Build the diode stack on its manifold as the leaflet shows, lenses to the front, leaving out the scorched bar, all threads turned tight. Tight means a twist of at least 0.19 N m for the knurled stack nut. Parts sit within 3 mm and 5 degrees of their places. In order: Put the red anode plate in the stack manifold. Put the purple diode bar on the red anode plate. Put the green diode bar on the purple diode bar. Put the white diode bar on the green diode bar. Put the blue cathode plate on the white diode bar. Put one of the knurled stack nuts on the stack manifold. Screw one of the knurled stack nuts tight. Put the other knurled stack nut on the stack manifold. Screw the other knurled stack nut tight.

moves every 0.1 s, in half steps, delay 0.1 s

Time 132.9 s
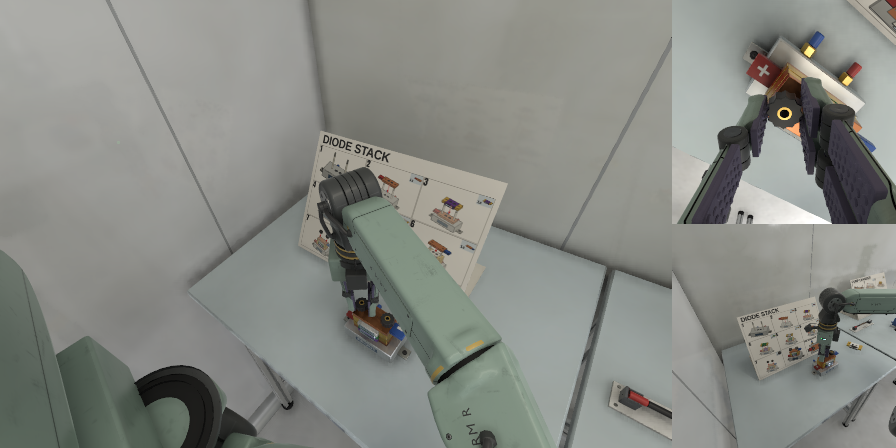C542 R499628337500600500599500484024e526578251

R500500500500612500500e502504501
R500500500500608500500e499500498
R500500500500610500500e499498498
R500500500500610500500e502506501
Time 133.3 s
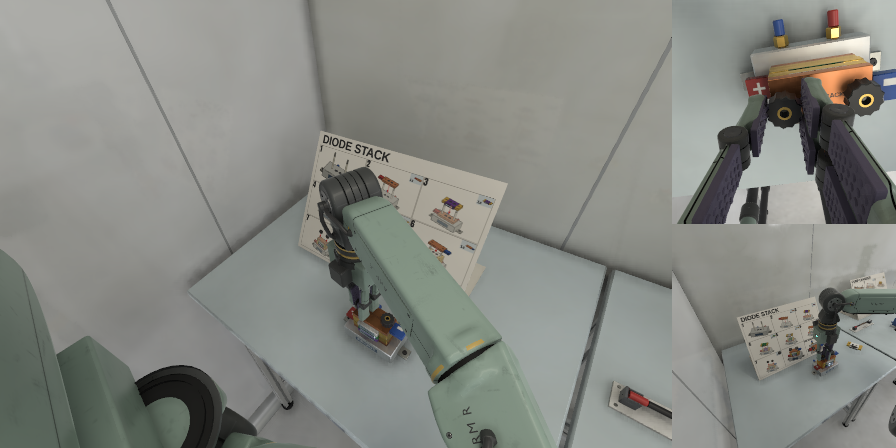C542 R499628337500600500560500420024e526578252

R500500500500608500500e501502498
R500500500500610500504e501502498
R500500500500610500500e492484494
R500500500500610500500e495490495
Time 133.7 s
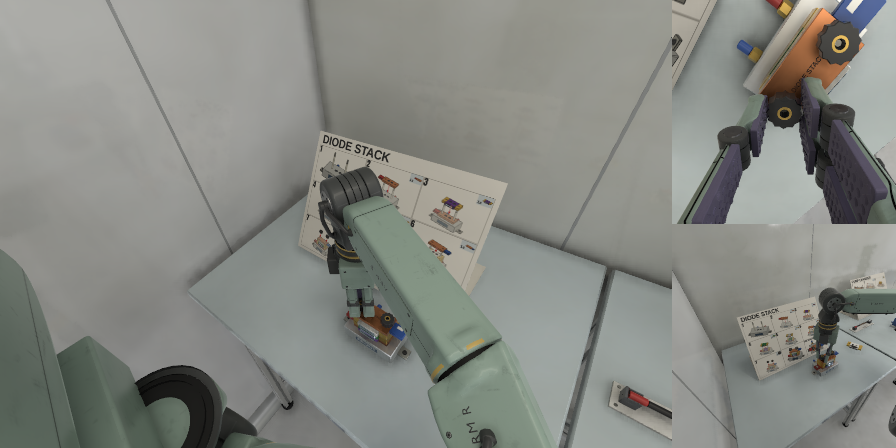C542 R499629337500600500485500401024e526578252

R499500498500602500510e490484494
R499500498500566500508
R502500499500528500500
hold
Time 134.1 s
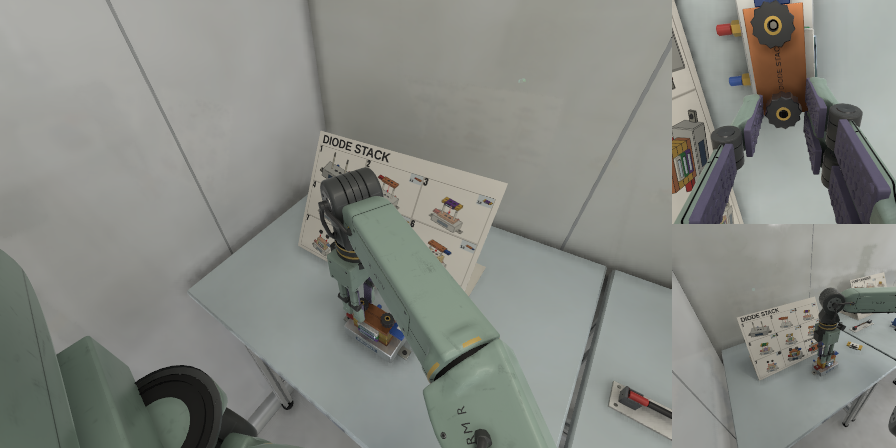C542 R499629337500600500427500431032e524574250

hold
hold
R498500501500456500500
R498500501500412500500e529552515
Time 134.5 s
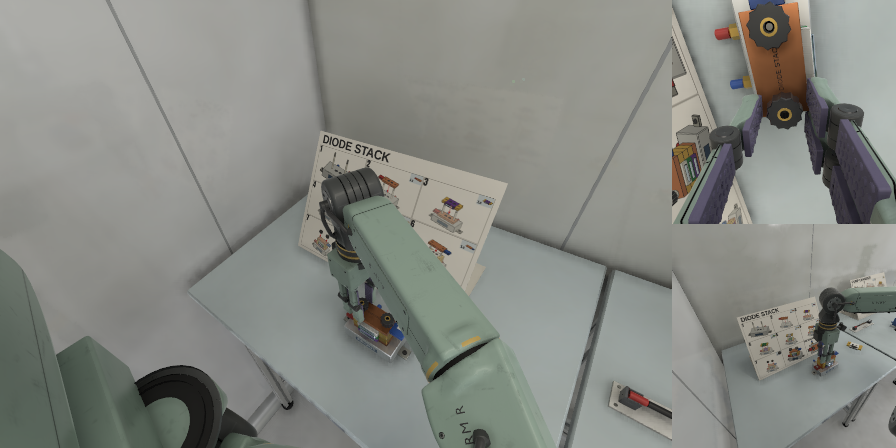C542 R499629337500600500426500433032e524574250

R500500500500390500500
R500500500500390500500
R500500500500392500500e513530511
R498500501500390500500e507516504
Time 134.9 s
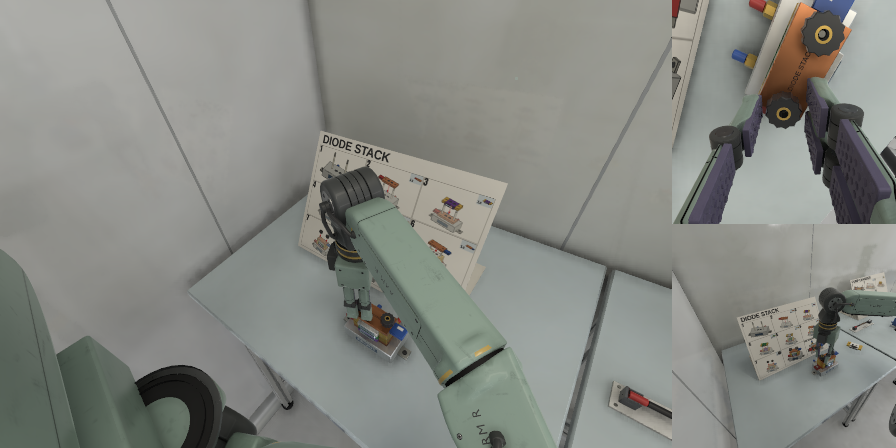C542 R499628337500600500484500401032e529585254

R500500500500392500500e501502502
R500500500500394500500e499498498
R500500500500390500500e499496496
R500500500502390499500e497494497
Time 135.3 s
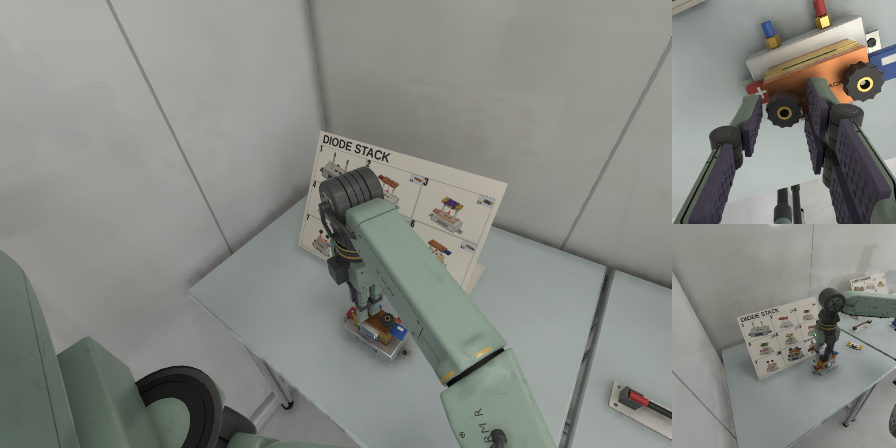C542 R499629337500600500558500419032e530587255

R500500500500390500500e498494494
R500500500500390500500e502504501
R500500500500390500500e500500500
R500500500500390500500e502504499
